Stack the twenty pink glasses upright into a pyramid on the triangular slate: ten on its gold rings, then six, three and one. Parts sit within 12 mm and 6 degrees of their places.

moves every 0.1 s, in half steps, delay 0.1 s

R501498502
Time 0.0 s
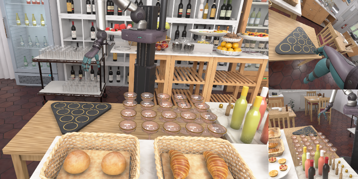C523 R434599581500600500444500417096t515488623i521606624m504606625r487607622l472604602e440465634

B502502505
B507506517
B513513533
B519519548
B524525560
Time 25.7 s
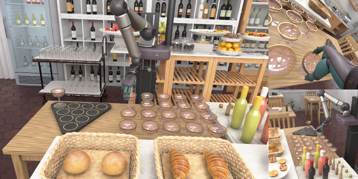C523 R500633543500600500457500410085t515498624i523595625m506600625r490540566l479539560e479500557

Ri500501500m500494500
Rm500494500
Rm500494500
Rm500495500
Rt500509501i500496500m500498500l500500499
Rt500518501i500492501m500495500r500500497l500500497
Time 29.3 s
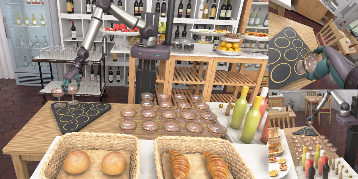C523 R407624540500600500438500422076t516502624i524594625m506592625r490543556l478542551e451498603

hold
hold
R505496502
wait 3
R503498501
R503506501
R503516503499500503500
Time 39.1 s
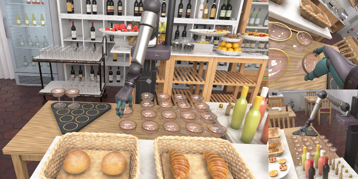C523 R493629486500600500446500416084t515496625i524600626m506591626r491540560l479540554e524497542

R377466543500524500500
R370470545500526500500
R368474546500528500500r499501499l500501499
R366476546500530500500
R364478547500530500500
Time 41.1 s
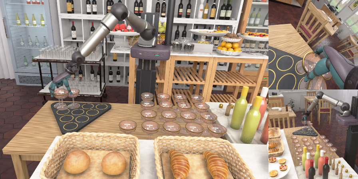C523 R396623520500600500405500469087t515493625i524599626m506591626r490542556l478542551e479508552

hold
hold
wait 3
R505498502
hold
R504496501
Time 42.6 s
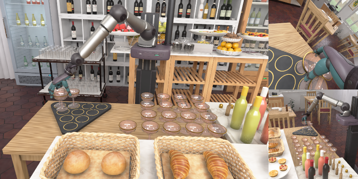C523 R396625520500600500405500470087t515493625i524599626m506591626r490542556l478542551e479510552

R499518503
R501514502
R501508502
hold
hold
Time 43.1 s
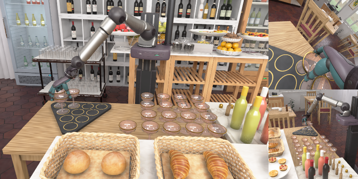C523 R396629520500600499405500470087t515493625i524599626m506591626r490542556l478542551e478512552

Rt501514502i499494501m501491499
Rt500505501i500498500m500497500
Rt500499500i500501500m500501500
Rt500498499i500502499m500505500
Rt500499499m500507500
Rt500498500i500505499m500514500r500500503l500499502
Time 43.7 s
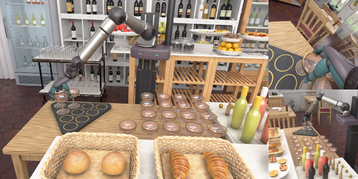C523 R396629520500600499405500470090t515490624i524599626m506592626r490542556l478542551e477512552

Rt500498500i500507498r500499504l501498506
Rt500498500i500508498r500500505
Ri500504499r500499504l500500502
Rr500500503l500500502
R501496502
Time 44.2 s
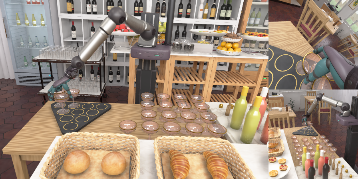C523 R396629520500600499405500470096t515487623i523605624m506606626r490541562l478540557e477512552

R501482502r500500502l501499503
R503466501
R508452499r500499501l500500501
R517446494r500499501
R536450481500496500500r500499501
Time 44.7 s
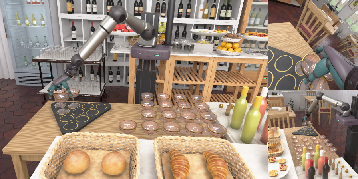C523 R396624519500600499405500470096t515487623i523606624m506606626r490541565l479539559e480507552

R556458466500492500500
R582470450500484500500
R600478440500478500500
R614484433500474500500
R619488429500470500500
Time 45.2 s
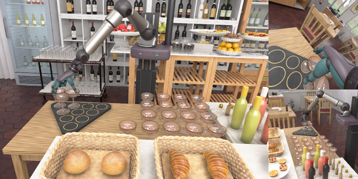C523 R408617512500600499407500463096t515487623i523606624m506606626r490540566l478539559e487501550

R621492428500468500500
R621496428500464500500
R621498428500462500500
R622500426500462500500
R622502426500462500500
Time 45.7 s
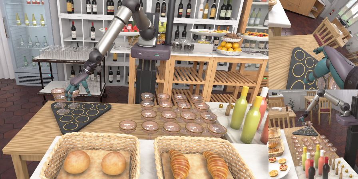C523 R434616496500600499419499441096t515487623i523606624m506606626r490540566l478539559e499495548

R622506426500460500500
R622508426500460500500
R621508428500460500500
R621510428499462498500
R621510428499462498500
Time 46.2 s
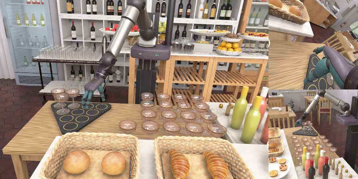C523 R459617480499600500439500421096t515487623i523606624m506606626r490540566l478539559e506495546

R621510426499464498500
R619512427500466500500
R617512430500470500500
R612514434500472500500
R600514440500476500500
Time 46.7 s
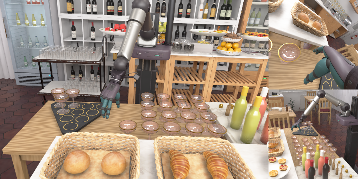C523 R483620465500600500460500409096t515487623i523606624m506606626r490540566l478539559e514500541

R584512450500482500500
R563512463
R544510474497494499500
R525508487
R511502494
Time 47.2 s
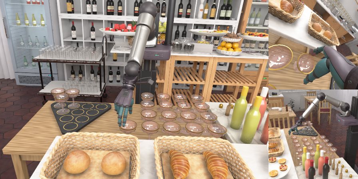C523 R497622456500600500469500405096t515487623i523606624m506606626r490540566l478539560e521504539

R504498499500500500500
R501498502
hold
hold
R496514501
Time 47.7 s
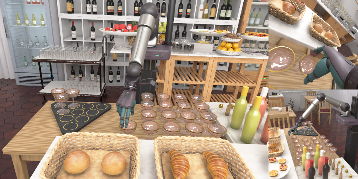C523 R499623455500600500469500405096t515487623i523606624m506606626r490540566l478539559e522505538

R496530499
R496544499
R496546501
R498538501
R499528503
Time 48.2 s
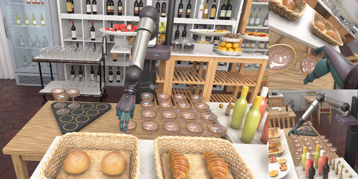C523 R498630455500600500469500405096t515487623i523606624m506606626r490540566l478539559e521511536

R499518503
hold
hold
hold
R501498502
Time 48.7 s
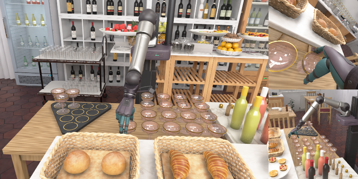C523 R498633455500600500469500405096t515487623i523606624m506606626r490540566l478539559e520513535

hold
Rt500505502i500493501m500495500
hold
Ri500494500
Rt500506501i500495500m501496500
Rt500505500i500495500m501496500
Rt500504500i500494500m500496500
Rt500498500i500500501m500496500
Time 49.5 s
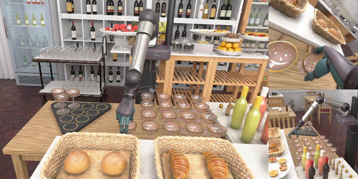C523 R498633455500600500469500405086t515496625i523595625m507599626r490540566l478539559e520513535

Ri500502500m500496500
Rm500496500
Ri500501500m500495500
Rt500499500m500495500
Ri500499500m500500499
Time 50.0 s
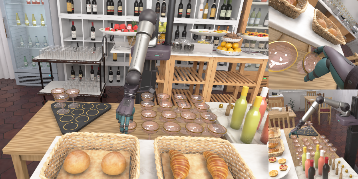C523 R498633455500600500469500405087t515492624i524597625m506592626r490540566l478539559e520513535

Rt500509502i500494501m500498500r500500499l500500499
Rt500518503i500491501m500494500r500500497l501500497
Rt500522503i499489501m500490500
Rt500519502m500490499r500500497l501501497
R495492504i499490501m500489499r500500497
R487482511r500500497l500500498
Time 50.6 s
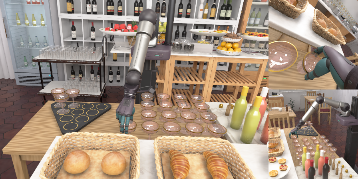C523 R498633455500600500469500405079t515498626i524593626m506591626r490540561l479540556e520512535

R472470522r500500497l500500498
R456462537500504500500
R434460555500506500500r500501497l500501498
R416460569500510500500
R403462580500512500500
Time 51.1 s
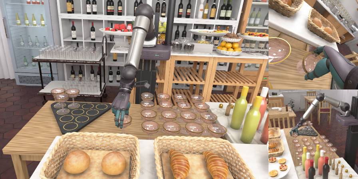C523 R491627461500600500467500405079t515498625i524593626m506591626r490540558l479541553e515506538

R395466587499514498500t501517502r499501499l500501498
R394470590499514498500
R390474591500514500500
R390476591500516500500t500517502r500502499
R390478591500516500500
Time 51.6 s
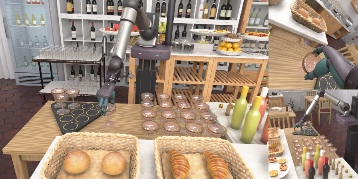C523 R470621478500600500458500409079t516498625i524593626m506591626r490542556l478542551e498496548

R392480590500516500500
R392480590500516500500
R400484583500516500500
R410486576500514500500
R417492571500512500500
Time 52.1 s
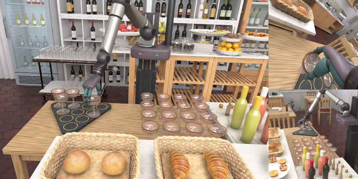C523 R446617497500600500448500415080t515497625i524593626m506591626r490543556l478542551e480490563

R413496572500512500500
R409500578500512500500
R404506582500512500500
R409512578500510500500
R418520569500510500500
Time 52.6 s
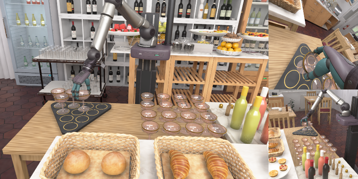C523 R428618513500600500441500419080t515497625i524593626m506591626r490543556l478542551e467492576

R438524553
R459528535
R478524522
hold
hold
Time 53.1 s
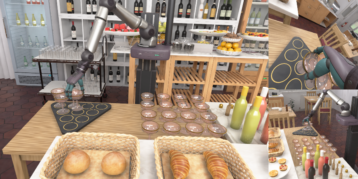C523 R419623520500600500439500421079t515497625i524593626m506591626r490543556l478542551e460496582

hold
R503498501
hold
R503500501
R504506501e494508502
R504514499499500503500
R504520499
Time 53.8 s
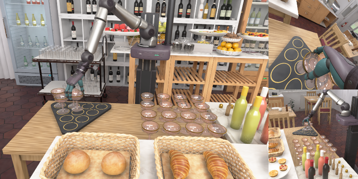C523 R419624520500600500439500421079t515497625i524593626m506591626r490543556l478542551e459497582

R504524501
R504522501498500501500
R503516501
hold
hold
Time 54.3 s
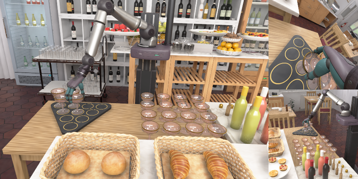C523 R419629519499600499438498421079t515497625i524593626m506591626r490543556l478542551e457501582

hold
Rt499512502i499493501m500492500
Rt500504501i500497500m500497500
Rt500499500i500501500m500501500
Rt500498500i500503500m500503500
Rt500498500i500505501m500505500
Rt500496499i499507500m500516500r500498504l500499504
R501500502t500495499i499506499m500513500r500499504l500499503
Ri499507497m500507499r500498507l501498505
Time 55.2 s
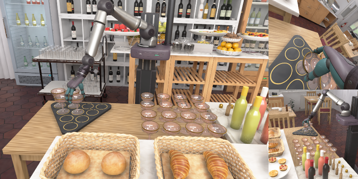C523 R419629519499600499438498421096t515491624i524602625m506604626r490542558l478541553e457501582

Ri500506497r500499504l500500503
Rr500501503l500500503
Rr500500502l500500502
Rr500499503
Ri501505498l500500501
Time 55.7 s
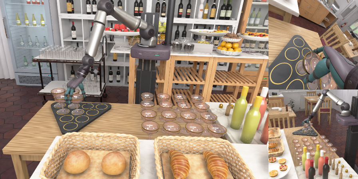C523 R419629520499600499439498421096t515488623i523605624m506606625r490541565l478540558e457502582

Rl501500501
Ri500503499
Ri500499500
R503498501l500499501
hold
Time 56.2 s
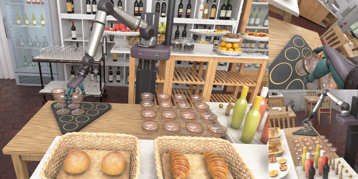C523 R419629520499600499438498421096t515488623i524606624m506606625r490540566l479539559e457502582

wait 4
R501496502
R501482502
R503464501
R511450501
R523444500
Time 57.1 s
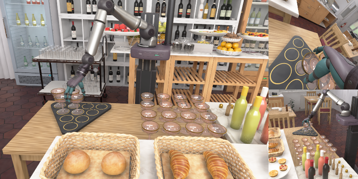C523 R419626520499600499438498421096t515488623i524606624m506606625r490540566l479539559e458500582

R546448499
R573458498
R602470496502498499500
R625478495502496499500
R640486494502494499500
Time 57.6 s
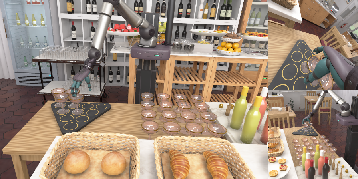C523 R434617518499600499439499421096t515488623i524606624m506606625r490540566l479539559e469487578

R645490496500494500500
R640494496500494500500
R630498497
R615500496500496500500
R605504498502496499500
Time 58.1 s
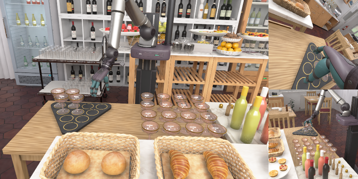C523 R459616517499600499442499419096t515488623i524606624m506606625r490540566l479539559e481482571

R607504497502494499500
R617506495502494499500
R631508495500494500500e570500459
R640510494500494500500e576504457
R645514496499494498500e582508457
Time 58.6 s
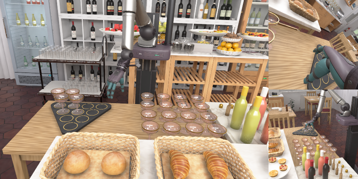C523 R483617516499600499445499417096t515488623i524606624m506606625r490540566l479539559e495480562

R647514496500494500500e591510456
R645514496500494500500e594512459
R638514496500494500500
R624514497
R605514498
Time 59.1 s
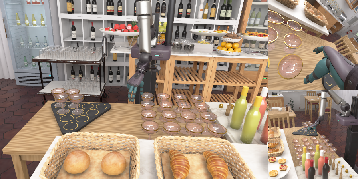C523 R512620514499600499448499414096t515488623i524606624m506606625r490540566l479539559e512482554

R580514498502498499500
R555512500
R530508500
R513504502
hold
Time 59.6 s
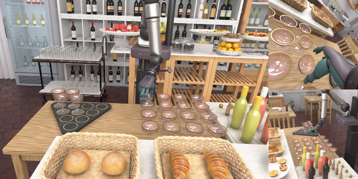C523 R526623513499600500449500414096t515488623i524606624m506606625r490540566l479539559e524485550

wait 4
R496498501
hold
R494500502
R496500501
hold
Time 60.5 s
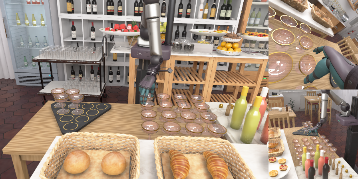C523 R526623513500600500449500414096t515488623i524606624m506606625r490540566l479539559e524485550

hold
hold
R499498503
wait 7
R501514502
R501530502
R501544502
R501546502
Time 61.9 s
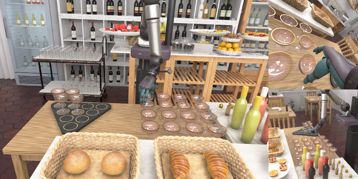C523 R526625513500600500449500414096t515488623i524606624m506606625r490540566l479539559e524487548

R498538501
R498530501
R499518503
hold
hold
